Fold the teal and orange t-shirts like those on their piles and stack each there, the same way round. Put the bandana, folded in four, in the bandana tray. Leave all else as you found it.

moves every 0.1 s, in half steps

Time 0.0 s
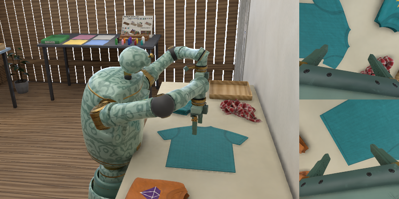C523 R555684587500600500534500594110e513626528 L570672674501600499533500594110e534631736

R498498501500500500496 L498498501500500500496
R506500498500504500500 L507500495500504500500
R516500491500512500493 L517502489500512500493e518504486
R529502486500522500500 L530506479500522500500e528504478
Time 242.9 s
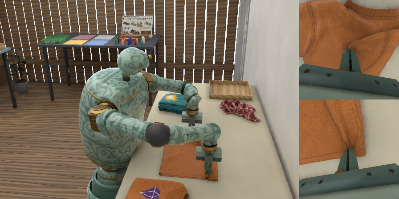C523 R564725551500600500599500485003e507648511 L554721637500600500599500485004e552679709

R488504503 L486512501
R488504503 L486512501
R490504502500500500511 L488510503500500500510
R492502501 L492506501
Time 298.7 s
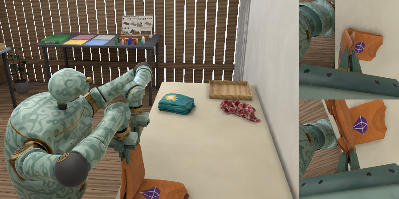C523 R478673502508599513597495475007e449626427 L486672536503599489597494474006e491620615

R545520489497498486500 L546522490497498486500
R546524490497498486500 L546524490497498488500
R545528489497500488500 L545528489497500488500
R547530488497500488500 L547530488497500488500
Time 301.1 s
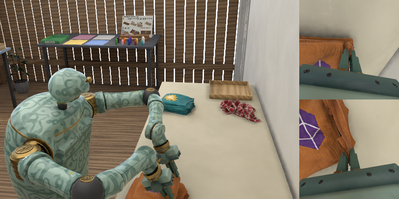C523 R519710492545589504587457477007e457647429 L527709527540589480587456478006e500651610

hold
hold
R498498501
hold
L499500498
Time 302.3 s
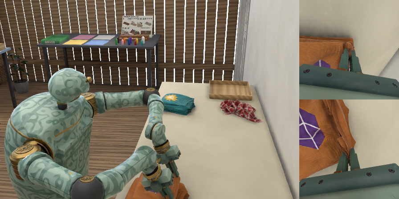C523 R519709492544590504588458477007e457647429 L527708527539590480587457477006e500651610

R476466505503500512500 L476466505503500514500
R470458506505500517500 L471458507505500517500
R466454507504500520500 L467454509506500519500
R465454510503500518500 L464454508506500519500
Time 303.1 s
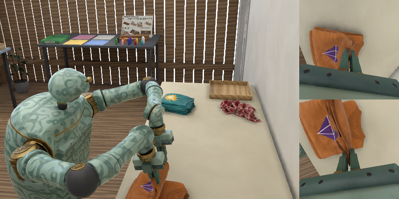C523 R505690495522597509595481475007e454636429 L513690530517597485595480475006e498636611

R455454511503500512500 L453452512505500513500
R453452512503500514500 L453452512505500513500
R451454511501500514500 L452454510503500512500
R451454511503500512500 L451456511503500512500
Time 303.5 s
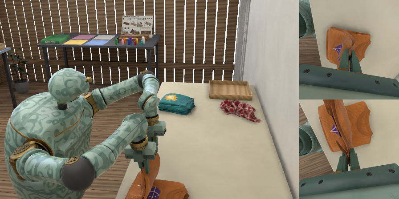C523 R495680498513598511596490474007e452630429 L503679532509599488596489474006e495628612

R449456512502500510500 L449456512503500512500
R449458512502500510500 L447456513503500512500
R449464512502500510500 L448462514504500509500
R449468514502500510500 L449468514504500509500
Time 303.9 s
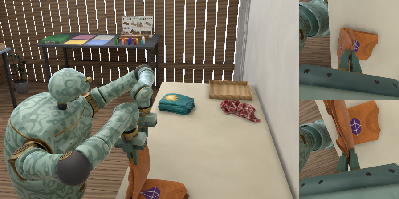C523 R484672500507599512597497474007e450626428 L491671535501599489596496474006e492621613

R451472513 L451472511
R451478511 L451476511
R452484510 L452482510
R456488509 L457488511
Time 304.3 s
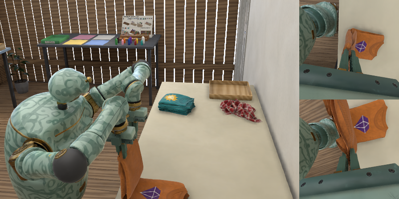C523 R473667503505599513597499474007e448623428 L481666537499600490596498474005e488616615

R462496509 L462496509
R469504508 L469504508
R477508507 L478508504
R486508503 L486508503
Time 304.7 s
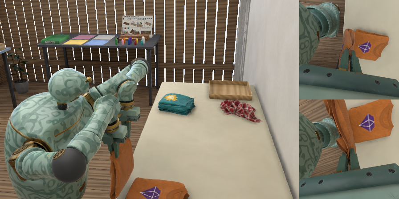C523 R467667504505599513597499474007e447623428 L474666539499600490597499474005e487614616

R492506501
R496502501501500502500
R498498501 L498500501
R500498500501498502500 L498500501
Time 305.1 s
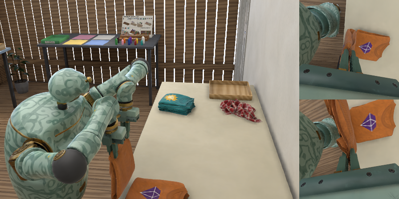C523 R466668504504599513597500474007e448623428 L474667539499600490596499474005e487614616

hold
hold
hold
hold
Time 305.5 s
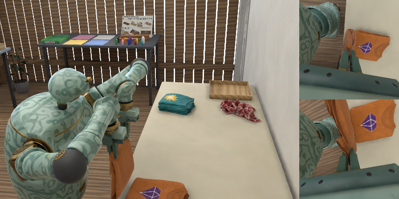C523 R466668504503599513597500475007e448624428 L474667539499600490596499474005e487614616

hold
R499500498
hold
hold
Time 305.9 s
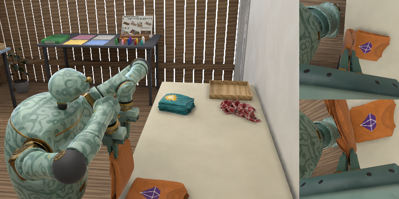C523 R466668504503599513597500475007e447624427 L474667539499600490596499474005e487614616

hold
hold
hold
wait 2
R502500499 L504498499
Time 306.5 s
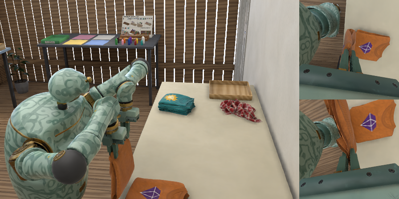C523 R466668504503599513597500475007e447624427 L474667539499600490596499474005e487614616

R508500499 L510500498499498503500
R516500496 L518502497
R522502496501500502500 L522502496
R524502495 L524502495
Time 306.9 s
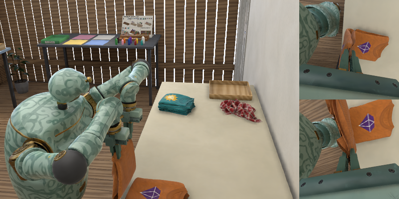C523 R469668503503599514597501475007e448624427 L477667538497599490597500475005e488616616

R524504495501500502500 L524504495501500502500
R524510495500500504500 L526512494500500504500
R526516494500500506500 L526518494500500506500
R527524493503500507500 L527524493503498507500
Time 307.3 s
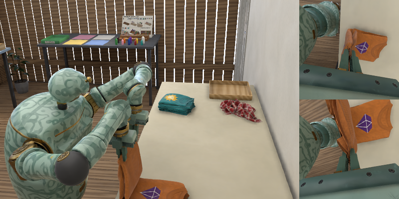C523 R475671502500599514597504475007e449626428 L483670537494599490597503475005e490619615

R527530493503500507500 L527530493503500507500
R529532493501500508500 L527534493501500508500
R529534493501500508500 L530534494501500508500
R531532492503500507500 L532534494501500508500
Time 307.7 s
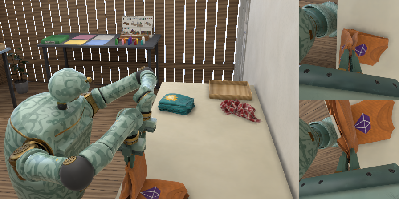C523 R482678501494599515596510475007e452631428 L490677536488599492596509475005e494626613

R533532491504500509500 L531532492502500510500
R534532493503500512500 L533532491502500510500
R536532492503500512500 L534534493504500509500
R536532492502500510500 L534534493504500509500
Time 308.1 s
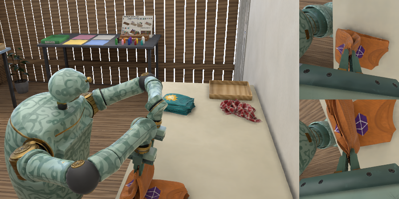C523 R489685499486597517595518475007e455635431 L497684534481598494595517475005e497632609

R533532491502500510500 L533532491502500510500
R533532491504500509500 L536532492503500512500
R536532492504500511500 L536534492503498512500
R536532492503500512500 L533534491503498512500
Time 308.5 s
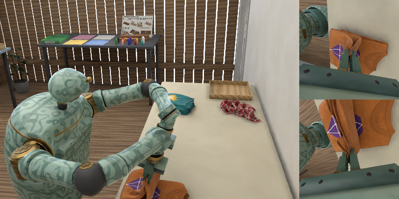C523 R497693497478596519593527476007e459639434 L505692532472596495593526475005e499638604

R536532492503500512500 L534532493502500510500
R534530493502500510500 L532532494502500510500
R531530492502500510500 L531530492502500510500
R529528493504502509500 L529528493504500509500
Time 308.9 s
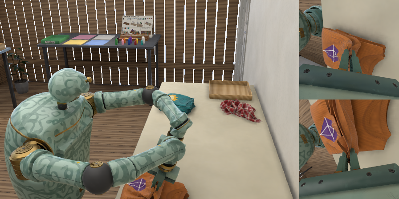C523 R505700495469593521590535476007e464643441 L513699530464593497591535476005e501645597

R527526493503502507500 L527528493503500507500
R526526494501500508500 L526526494501500508500
R526524494501500508500 L524524495501500508500
R524522495503500507500 L524524495503500507500e498534462
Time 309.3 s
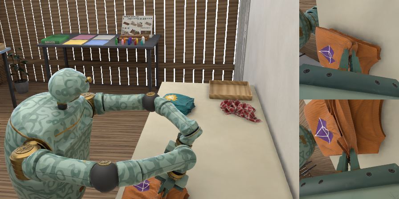C523 R511706494463590522588542476007e468647448 L519705529457590498588541476005e501650589

R521522494503500507500 L521522494503500507500e494538464
R516516498500500506500 L516518496502500506500e496530467
R511510500500500504500 L510510498501500504500e496518478
R504504500 L504504499
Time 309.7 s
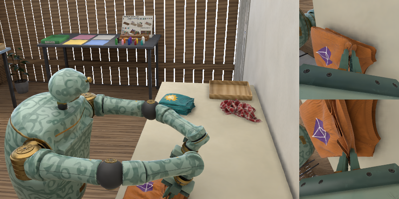C523 R515710493459588523586546477007e470650455 L523709528453588500586546477005e500656582

hold
hold
hold
hold
hold
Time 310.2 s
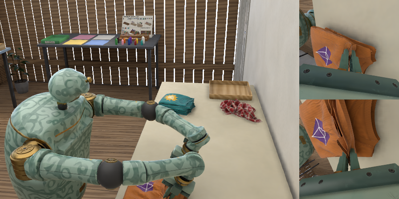C523 R515710493459588523586546477007e470650455 L523709528453588500586546477005e500656582

hold
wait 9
R507506497499500498500 L508506499499500498500
R516512496500500496500 L516512498498500494500
R520514496500500494500 L520514496499500492500e496516489
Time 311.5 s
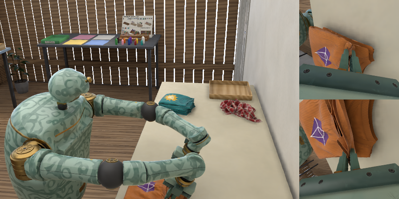C523 R517711493460589523586545477007e471651456 L525710528455589499587544477005e500657581

R519512494498500494500 L520512496499500492500e495518487
R517512495498500494500 L517512495500500494500
R518512497499500492507 L517514495500500494510
R512506497 L512508497498500494508
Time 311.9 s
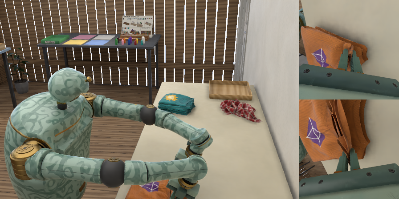C523 R521714492465591522589540476007e472653459 L529713527459591499589540477016e499660577

R504498499499500498517 L504500499499500496508
R496494501 L496494501
R492494501 L490494502
R492496501
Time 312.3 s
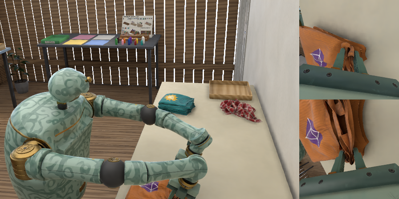C523 R521714492465591522589539476024e471652458 L529713527460592498589538476024e499660579

R496496501 L498496501
R508498499499500498500 L508496499499500498500
R517498495498500494500 L517496495498500494500
R526498494498500490500 L526496494498500490500
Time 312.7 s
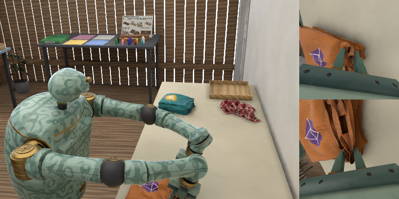C523 R522714491467592521589538476024e472652459 L531713526462592497590537476024e499659578

R532494494497500486500 L531496492497500488500
R532494494497500486500 L531494492497500486500
R529490493497500486500 L527490493496500484500
R524478495495500483500 L524478495495500483500
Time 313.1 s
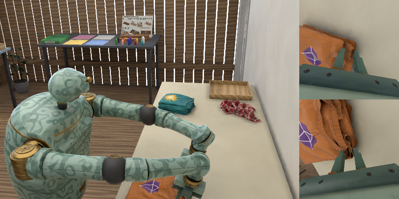C523 R529712490476595520593528475024e472651463 L537711525471596496593527475024e498658575

R519464494496500480503 L522464496496500480503
R513450495496500478500 L516452496496500478500
R507444497495500476500 L507444497495500476500
R501438502494500474500 L500438500494500474500
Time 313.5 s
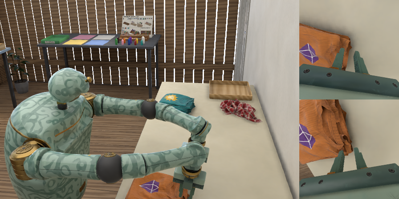C523 R533703489492598516596512475027e470644454 L541702524487599493596511475027e500653582

R494438502494500474503 L496438501492500475503
R492448501496500480500 L494450502494500481500
R494462500497500486500 L494464500497500486500
R497482499 L496480500
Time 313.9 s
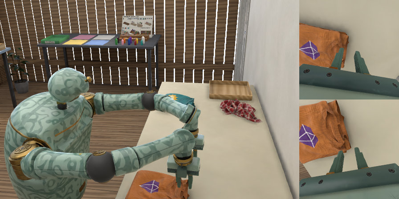C523 R532692489507599513597496475030e465637446 L540691524502599489597495475030e501647591

R498494501499500498500
hold
hold
hold
B500502500
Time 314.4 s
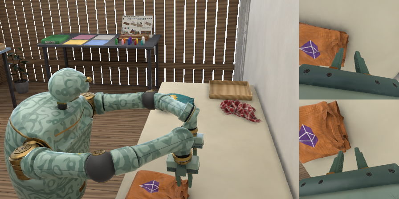C523 R532691489508599512597495475030e465636446 L540690524503599489597494475030e501647592

B501507500
B502513501
B503518501
B504523501
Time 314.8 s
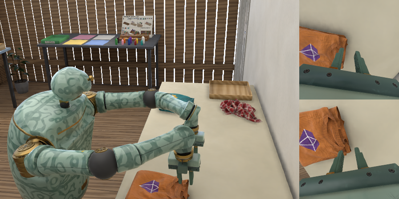C523 R534691494508599512597495475030e467637451 L542690529503599489597495475030e502647597

B505527501
B505532501
B506537502
B507542502
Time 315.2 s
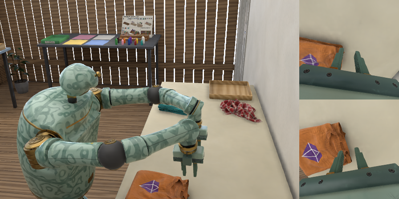C523 R539691507508599513597495475030e473637464 L547690542503599489597495475030e508647610

R501498502 B508546502
B508550502
B508554503
B509558503
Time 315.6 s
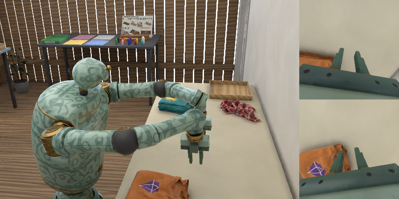C523 R548691529508599513597495476030e481637485 L555690564503599489597495476030e515647631

B510561503
B510563503
B511566503
B511569503
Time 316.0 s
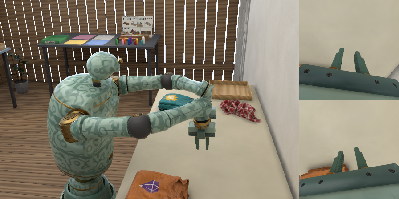C523 R558691556508599513597495477030e492637511 L566690591503599489597495477030e525647658

B511570503
B512571503
L497498499 B512573503
B512574504
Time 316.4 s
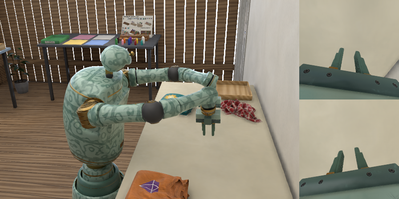C523 R570691587508599513597495478030e504636541 L577690622503599489597495478030e536647688

B512574504
B512574503
B512573503
B511572503
